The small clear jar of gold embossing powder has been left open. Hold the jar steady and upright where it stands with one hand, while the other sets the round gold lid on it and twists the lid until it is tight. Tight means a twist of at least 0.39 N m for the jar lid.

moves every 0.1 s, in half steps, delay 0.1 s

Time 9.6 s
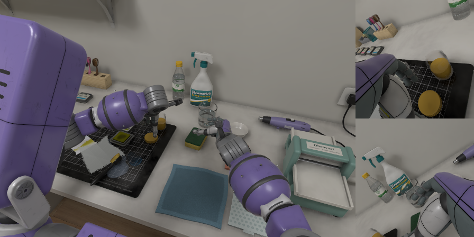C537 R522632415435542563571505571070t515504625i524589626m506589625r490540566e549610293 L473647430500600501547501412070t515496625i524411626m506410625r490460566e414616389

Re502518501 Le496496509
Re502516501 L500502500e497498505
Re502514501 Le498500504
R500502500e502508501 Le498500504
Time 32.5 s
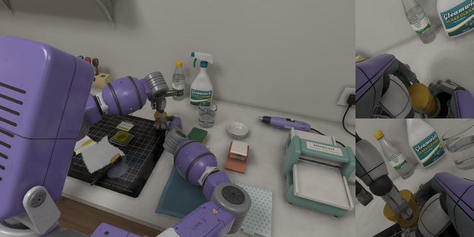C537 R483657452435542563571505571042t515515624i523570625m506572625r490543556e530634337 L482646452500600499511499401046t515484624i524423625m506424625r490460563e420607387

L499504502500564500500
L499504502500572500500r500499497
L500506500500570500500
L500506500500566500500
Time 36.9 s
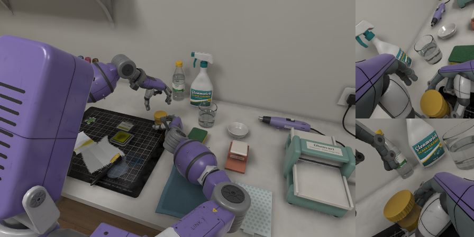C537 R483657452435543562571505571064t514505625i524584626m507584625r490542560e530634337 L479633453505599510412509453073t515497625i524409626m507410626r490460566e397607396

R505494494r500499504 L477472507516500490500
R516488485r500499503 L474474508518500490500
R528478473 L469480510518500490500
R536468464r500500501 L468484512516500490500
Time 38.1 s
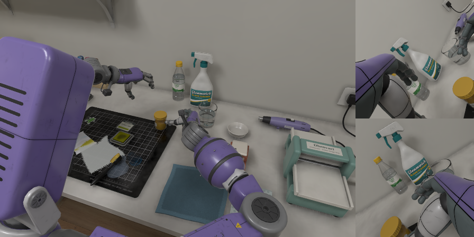C537 R498639437435543563571505570073t515502625i524590625m507590625r490540566e542622321 L463622459523588541417540461073t515497625i524409626m507410626r490460566e369611397

hold
R500502500
hold
hold
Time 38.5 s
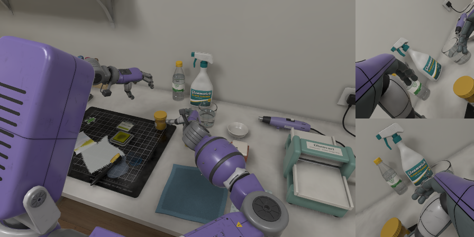C537 R498639437435543562571505571073t515502625i524590625m507590625r490540566e542621321 L462623460523588541417540461073t515497625i524409626m507410626r490460566e369611397

hold
hold
hold
hold
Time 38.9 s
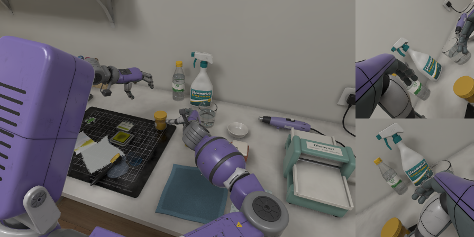C537 R498639437435543562571505571073t515502625i524590625m507590625r490540566e542621321 L462622460523588541417540461073t515497625i524409626m507410626r490460566e369611397

hold
hold
hold
hold
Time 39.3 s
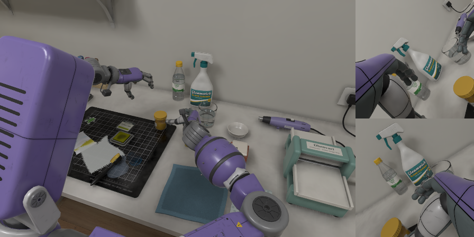C537 R498639437435543562571505571073t515502625i524590625m507590625r490540566e542621321 L462622460523588541417540461073t515497625i524409626m507410626r490460566e369611397

done
